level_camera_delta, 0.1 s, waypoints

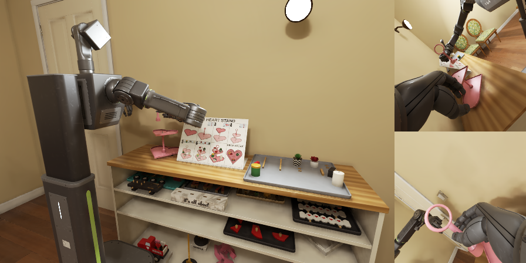R -258 153 1296, -99 1 12, 12 3 99, 7, tips 13 29 105, 20 49 106, 5 49 105, -8 36 47, -19 35 43. L -510 191 1434, 16 99 -6, -87 17 47, 20, tips 13 -23 104, 20 -55 105, 6 -55 105, -8 -33 55, -18 -33 50. Base. Camera 463, 0 22 98, 100 2 0

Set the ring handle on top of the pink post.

R507521520500500499493t501513496i499493498m500495498r500499500l500500500 L500500500500500500501t500500499i500499500m500500500l500500500 B500501500
